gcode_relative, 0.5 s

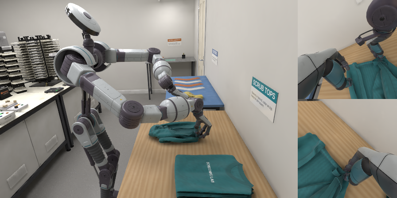R 772 -116 40, -30 -6 -95, 93 20 -30, 0, tips 22 45 153, 31 64 155, 6 61 153. L 666 41 165, 0 0 -100, -97 -25 0, 30, tips 21 -33 153, 30 -83 155, 6 -84 155. Base. Camera 609 -1318 763, -13 93 -35, 99 11 -7

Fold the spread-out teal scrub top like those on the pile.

T2 G91 G1 X-39.0 Y-32.1 Z-5.1 A-0.1 B0.0 C11.6 S30.6
